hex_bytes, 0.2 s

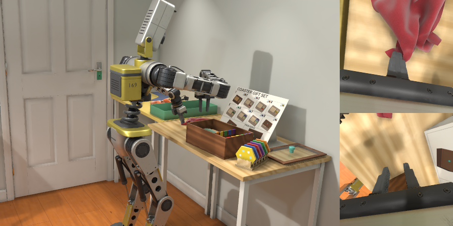R 222 545 2227, 0 100 0, 96 0 27, 32. L 108 671 2378, 31 94 17, 49 -1 -87, 0. Base. Camera 686, 1 25 97, 100 -4 0

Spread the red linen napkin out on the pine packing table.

800800800800800800B5E61D884752800800800FF9800800800
